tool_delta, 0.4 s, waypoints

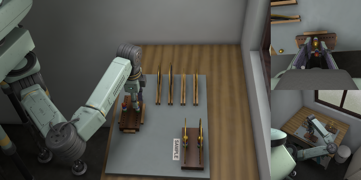R -98 1018 874, 0 100 1, -19 1 -98, 28. Base. Camera 1126, -7 74 67, 100 10 0

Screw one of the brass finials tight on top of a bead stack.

R500500500500500498485
